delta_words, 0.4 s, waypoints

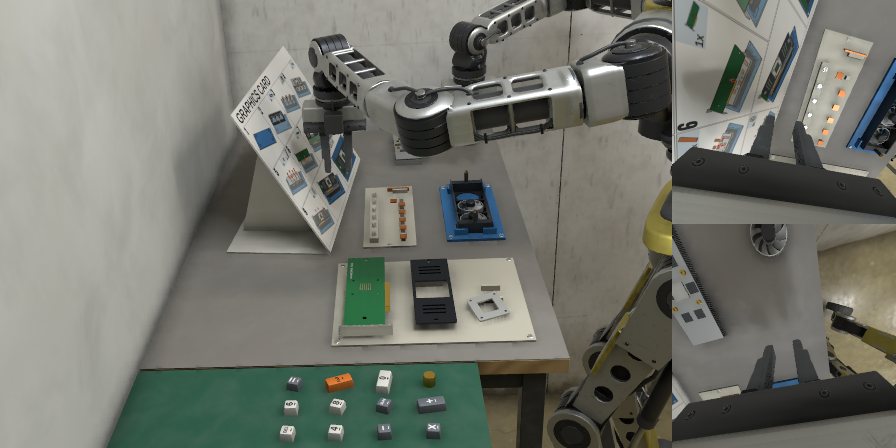R 238 652 1621, 2 100 1, 100 -2 -5, 26. L -36 599 1392, 0 100 1, 100 0 -5, 27. Base. Camera 722, -3 46 89, 100 7 0

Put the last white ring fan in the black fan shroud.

R right 20 down 7 away 145 tipleft 1 L right 0 tipaway 0 B500500500
